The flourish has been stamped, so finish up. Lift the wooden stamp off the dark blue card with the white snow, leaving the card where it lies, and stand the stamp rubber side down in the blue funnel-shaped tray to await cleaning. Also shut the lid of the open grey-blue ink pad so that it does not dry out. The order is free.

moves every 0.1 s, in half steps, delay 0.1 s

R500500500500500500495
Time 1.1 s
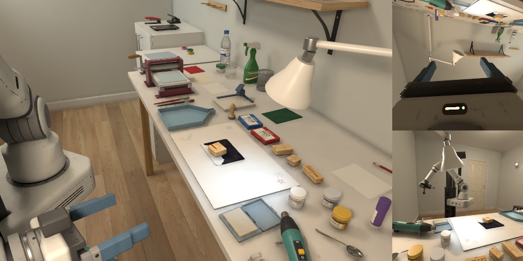C530 R474590336579507561439520576110e410515358

R509502509494496497500
R522508520484488491488
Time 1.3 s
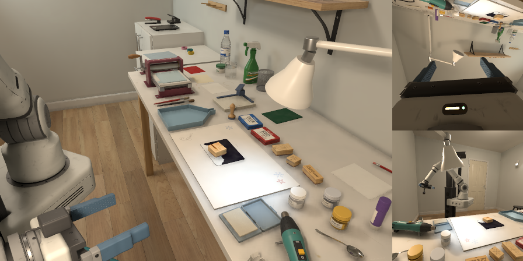C530 R474590336579507561439521576110e410515358

R537514535472478486500
R548516542462472480489
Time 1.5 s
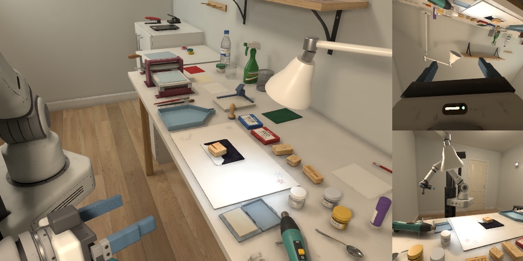C530 R477591339575509565435530570098e411516358

R554518548458470477500
R554520548458470477492
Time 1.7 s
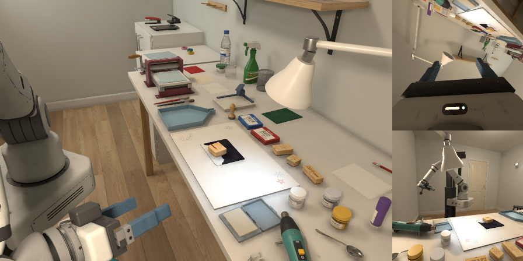C530 R485594345567515573431549553090e418517359

R554522548458470477500
R555522547458468477492
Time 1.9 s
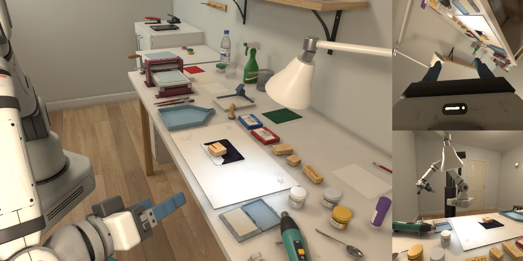C530 R489596349561520577430559541082e421517360

R554522546456468478500
R553522544456470478492
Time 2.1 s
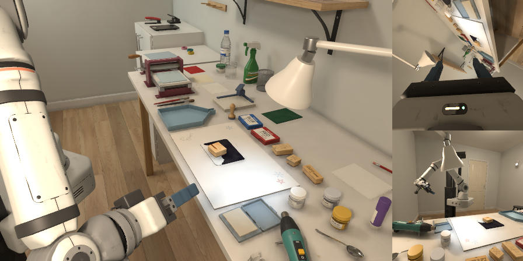C530 R496599355552529580433572517074e428517364

R553522544457470476500
R554524546458470477493
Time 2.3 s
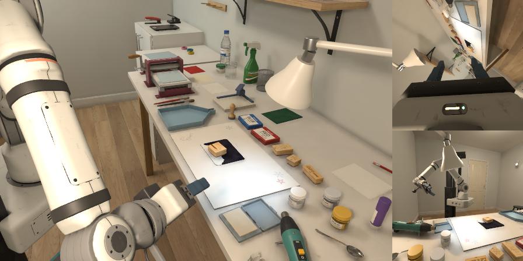C530 R501601359547536581437578502066e430517366

R555526543458470477500
R554526541456470478492
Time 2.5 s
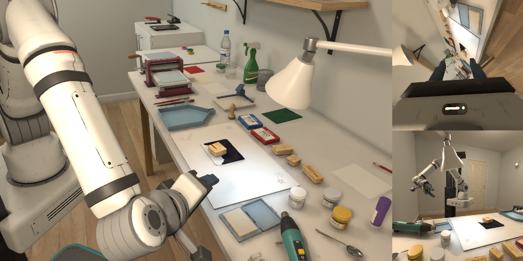C530 R508604365540547579447582477059e436517371

R556526540456470478500
R556526540457470476492
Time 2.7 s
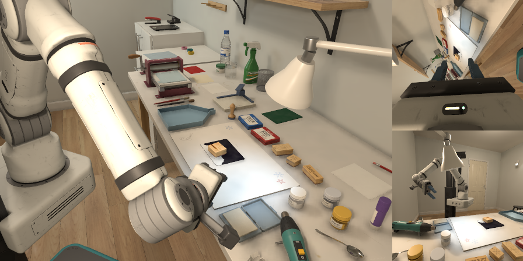C530 R513606368536554576455581463051e438517373

R555528538457468476500
R555528538456468478495
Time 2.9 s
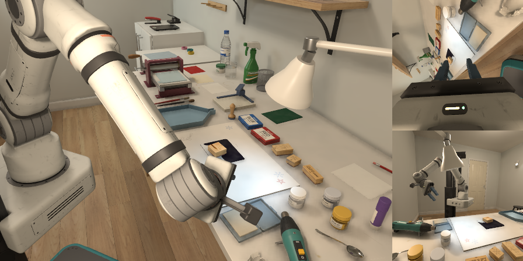C530 R519610372533563570468578445043e441517377

R557530537456470478500
R557530537457470476500
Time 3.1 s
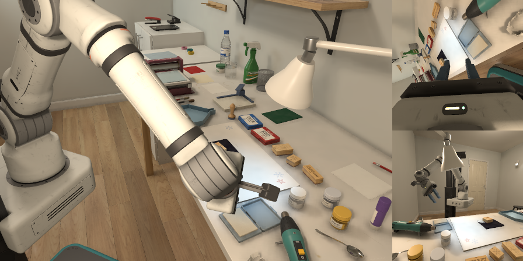C530 R525613377530572563482569430038e444517381

R556530536458470477500
R558532535458470477500
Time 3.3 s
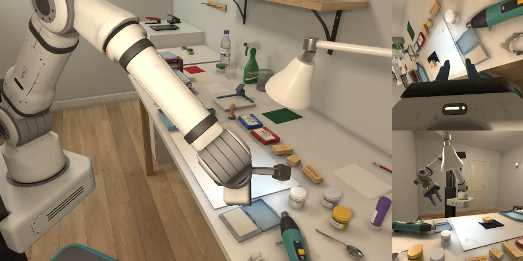C530 R531616381530578555497558419038e447517386

R557536533457470476500
R556538531457470476500
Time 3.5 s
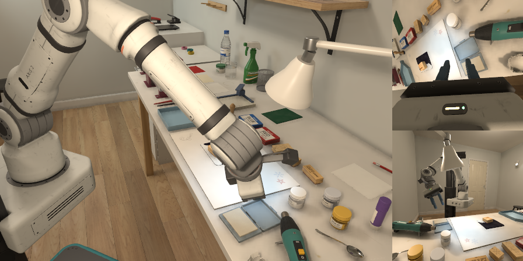C530 R537620384531584546512544411038e450517390

R553540530458470477500
R549542528458472477500
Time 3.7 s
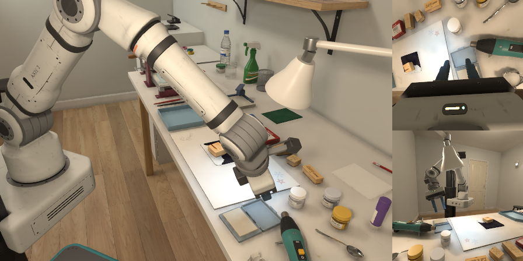C530 R545625388534588533529524407038e454519396

R538540520464476481500
R525534512474482485500
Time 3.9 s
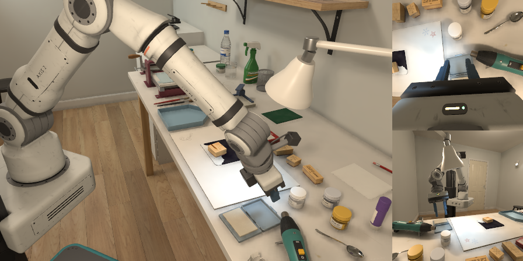C530 R549629391537589526537511408038e456520398

R513522502484490491500
R503510501
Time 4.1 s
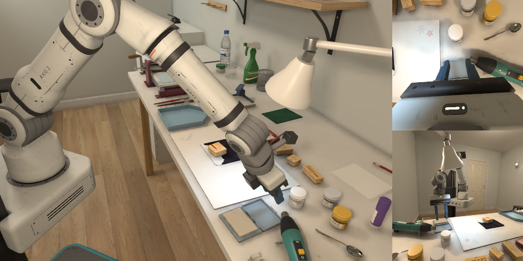C530 R551633391541589520544500410038e458521400

hold
R500500500
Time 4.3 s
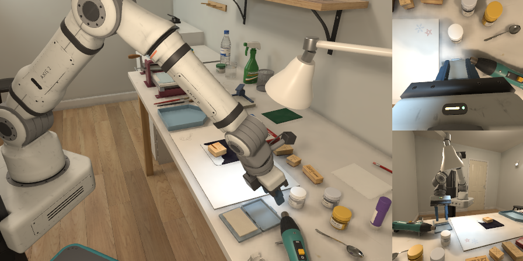C530 R551633391541589520544500410038e458521400

hold
R501508506497498504500
R505520518494496510500
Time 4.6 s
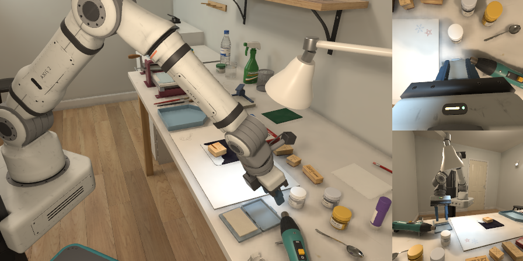C530 R551633391541589520544500410038e459522400

R512534523495496512500
R518546520
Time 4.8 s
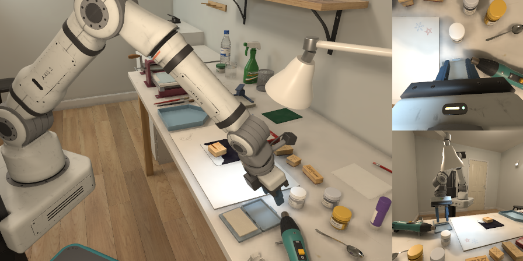C530 R551635393538591518545500411038e460523401

R516548512
R514538508
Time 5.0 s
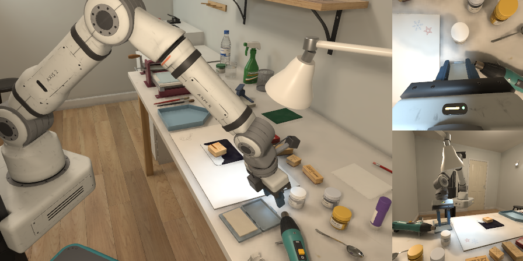C530 R553640395535592518546500411038e463526402

R512526505
R509522504
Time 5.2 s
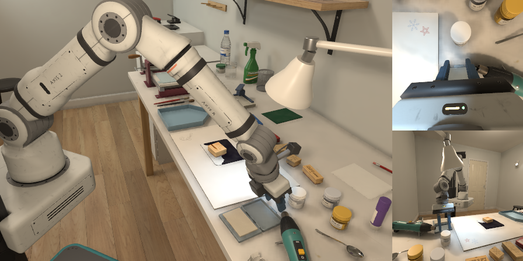C530 R555644396535592518546500411038e466529402

R506516503
hold
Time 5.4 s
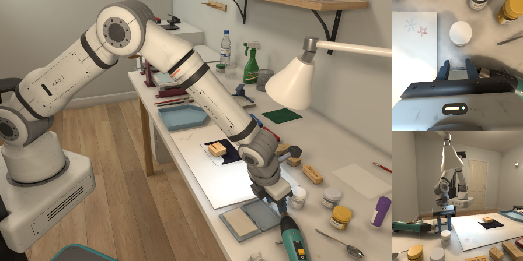C530 R556647397535592518546500411038e467531402

hold
R498500496500502500497
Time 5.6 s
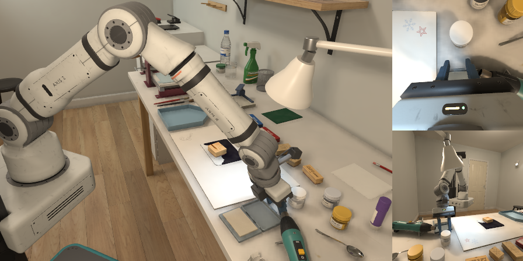C530 R556648397535592518546500411038e468532402

R494498494500504500496
R492498493
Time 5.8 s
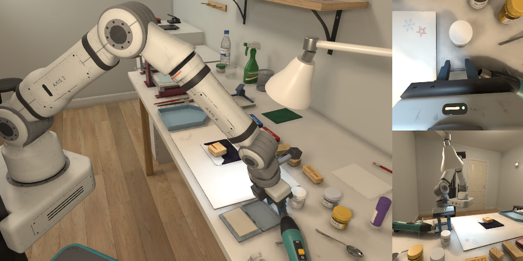C530 R556648396535592518545500411034e468532402

R493498495500500500497
R494500497
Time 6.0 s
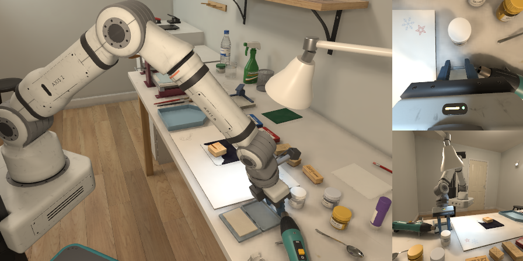C530 R555647396535592518544500410031e467531402

R497500499500500500497
hold
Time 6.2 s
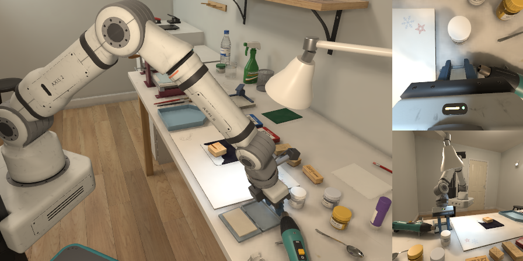C530 R554647395535592518545500410028e467531402

R500500500500500500497
hold
hold
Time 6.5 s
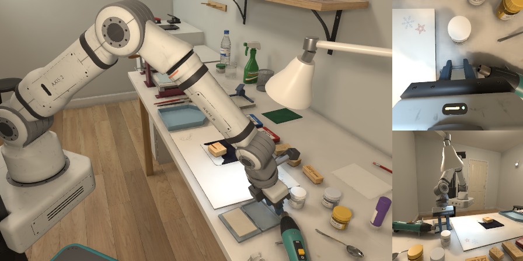C530 R554647395535592518544500410027e467530402

R500500500500500500496
R500500500500500500509
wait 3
R500500500500500500509
R500500500500500500509
R500500500500500500509
hold
R500500500500500500509
R497496504500496500500
R494492510500492500500
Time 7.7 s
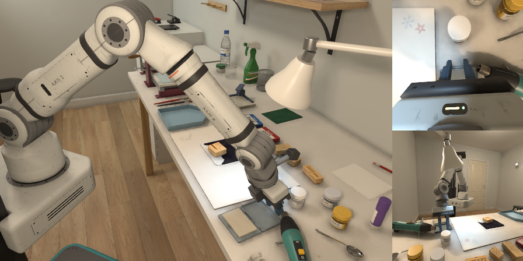C530 R554647395535592518544500410027e467531402

R492488514500488500509
R492484514500488500500
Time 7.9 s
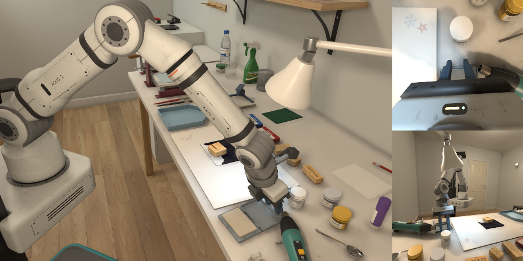C530 R554647396535592519547500412028e466530402

R493476508500490500509
R493468504500496500509
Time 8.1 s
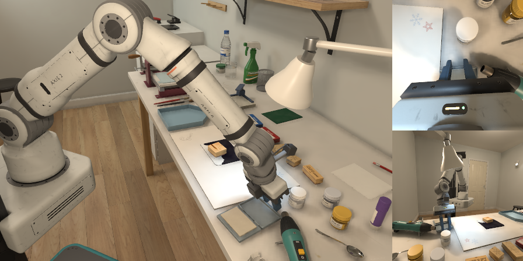C530 R553645398534592520551500414028e466529402

R491460496500500500509
R489454492500500500509
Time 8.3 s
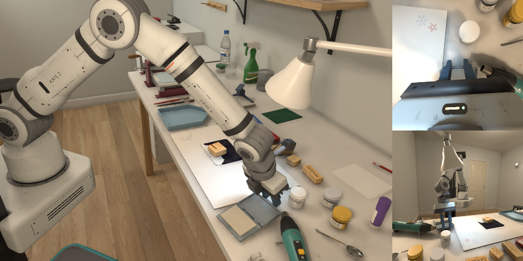C530 R552642398533592521553500415028e464527403

R486456492500500500509
R487464493
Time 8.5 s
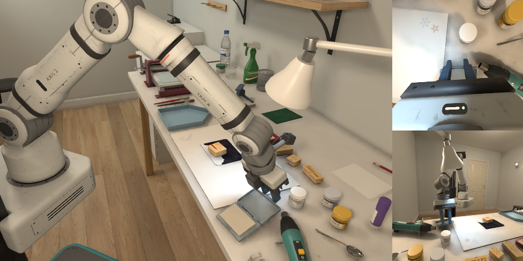C530 R551637398534592521553500415028e461524403

R493476495
hold
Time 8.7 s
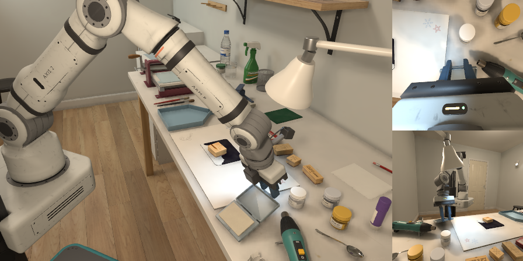C530 R550633397534592521553500415028e459521403

hold
hold
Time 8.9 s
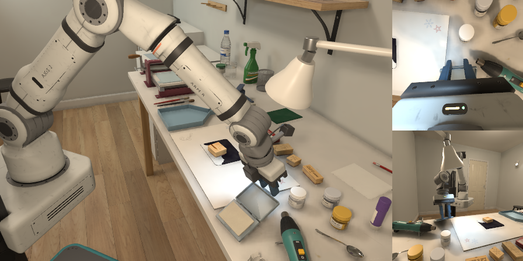C530 R549632396534592521553500415028e458520403

R496496500506498490500
R495492498514498479500
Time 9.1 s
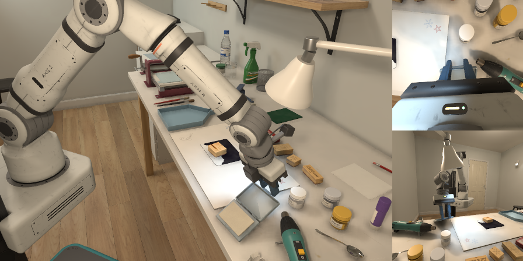C530 R549632396534592521553500415028e458520403

R492488493517500473500
R492488493519500472500
